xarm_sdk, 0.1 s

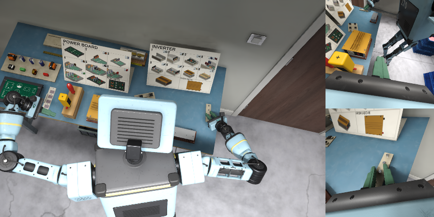R 378 -493 28, 78 24 -57, 31 -95 1, 21. L 415 401 258, -29 -77 -58, -94 35 0, 0. Base. Camera -147 -10 1738, 33 -11 -94, -15 -99 6
right.set_servo_cartesian([377.7, -493.5, 28.4, 178.7, -55.2, 19.0])
right.set_gripper_position(162)
left.set_servo_cartesian([414.5, 401.2, 257.7, -179.8, -54.9, -110.9])
left.set_gripper_position(0)
base.move(0.0, 0.0, 0.0)

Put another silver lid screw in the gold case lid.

right.set_servo_cartesian([377.5, -493.3, 28.6, 178.7, -55.2, 19.0])
right.set_gripper_position(20)
base.move(0.0, 0.2, 0.0)
